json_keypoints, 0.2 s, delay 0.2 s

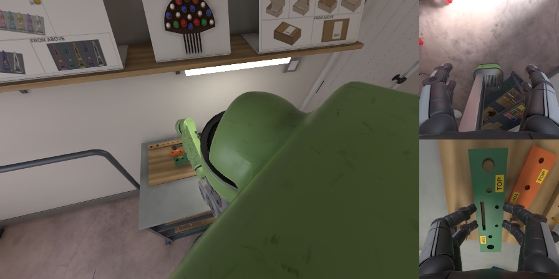R 413 -436 883, 0 0 -100, 80 -60 0, 43, tips 18 -28 146, 18 31 146, -18 31 146, -18 -28 146. L 48 570 1059, 0 0 -100, 100 -9 0, 126, tips 18 74 147, 18 -74 147, -18 -74 147, -18 74 147. Base. Head -60 52. Camera 71 -67 1662, 31 -54 -79, -87 -50 0
{"right": {"points": [412.6, -436.1, 1003.4, 387.4, -416.9, 883.4, 438.2, -454.8, 883.4], "thumb": [18.1, -28.4, 145.5], "index": [18.4, 30.9, 145.9], "middle": [-18.4, 31.0, 145.9], "ring": [-18.4, -28.4, 145.9]}, "left": {"points": [48.8, 570.2, 1179.4, 120.9, 563.1, 1059.1, -24.5, 576.3, 1059.7], "thumb": [18.4, 74.0, 146.6], "index": [18.4, -74.1, 146.5], "middle": [-18.4, -74.1, 146.5], "ring": [-18.4, 74.1, 146.5]}, "base": [0.0, 0.0, 0.000], "head": [-1.049, 0.901]}

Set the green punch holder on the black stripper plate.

{"right": {"points": [393.7, -456.2, 1032.0, 371.0, -448.0, 912.0, 416.8, -463.5, 912.0], "thumb": [18.1, -2.9, 135.7], "index": [18.4, -8.2, 130.2], "middle": [-18.4, -8.2, 130.0], "ring": [-18.4, 9.6, 129.7]}, "left": {"points": [48.1, 570.9, 1179.0, 120.4, 563.6, 1058.7, -25.1, 576.9, 1059.3]}, "base": [0.0, -0.1, -0.001], "head": [-1.051, 0.901]}
